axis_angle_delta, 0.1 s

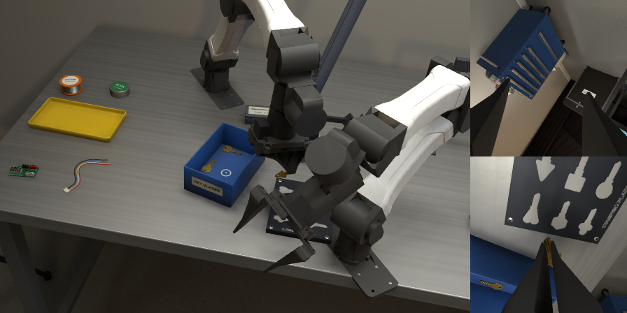R 104 134 90, 12 3 -99, 16 99 5, 6. L 284 305 128, 83 -1 -55, -26 87 -41, 75. Camera 589 763 796, -37 -66 -66, -89 45 5

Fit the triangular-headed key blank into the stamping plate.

right position: -0.6 1.5 -2.6; rotation: -0.14 -0.04 -0.99 13.0; gripper: 0.4
